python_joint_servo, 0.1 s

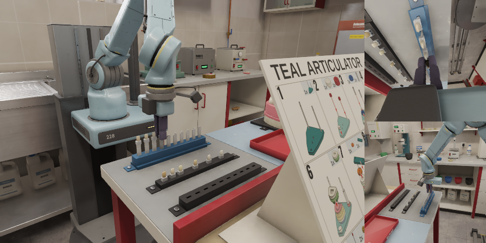R joints -20 36 -36 109 16 52 44, 534 -49 68, -1 0 -100, -100 1 1, 7. Torso joints 531. Base. Camera 997 -347 283, -75 58 -32, 61 79 1
arm.servo_j([-0.346, 0.632, -0.623, 1.911, 0.276, 0.900, 0.774])
arm.gripper.move(0.007)
torso.move(0.531)
base.move(0.000, 0.000, 0.000)

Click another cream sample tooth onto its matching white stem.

arm.servo_j([-0.345, 0.634, -0.621, 1.911, 0.279, 0.897, 0.774])
arm.gripper.move(0.023)
